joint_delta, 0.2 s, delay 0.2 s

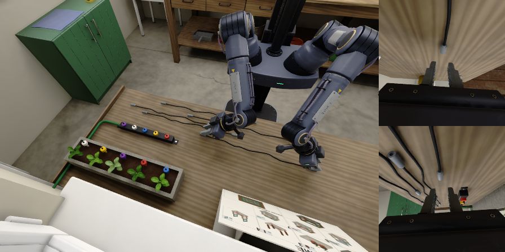R joints -10 65 -1 74 -62 76 -42, 564 -242 60, -3 -67 -74, 100 -4 0, 24. L joints -13 67 -6 68 -59 73 -49, 592 234 59, 2 67 -74, -100 4 0, 24. Torso joints 509. Base. Camera 990 -128 776, -50 -22 -84, -32 94 -6

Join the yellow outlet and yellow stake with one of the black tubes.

R501503499501499496504500 L500503499501499496505500 B500500500
